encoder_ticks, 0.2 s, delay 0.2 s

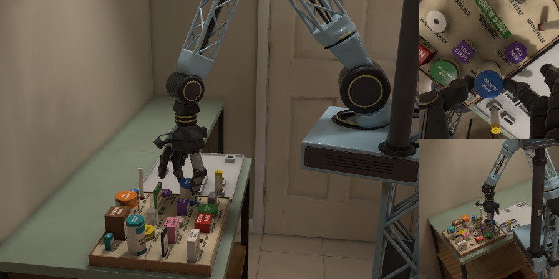R joints -13 30 22 127 -25 27 87, 491 269 95, 0 0 -100, 85 -52 0, 46, tips 0 -36 175, 30 94 176, 0 33 177, -30 105 172. Torso joints 516. Camera -118 1474 717, 38 -86 -34, -91 -40 -1
1902,2395,2303,3491,1758,2356,3034,46,0,-36,175,30,94,176,0,33,177,-30,105,172,516

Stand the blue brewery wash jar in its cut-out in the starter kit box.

1892,2407,2290,3491,1749,2342,3041,31,0,-28,174,30,94,176,0,21,174,-30,109,169,516
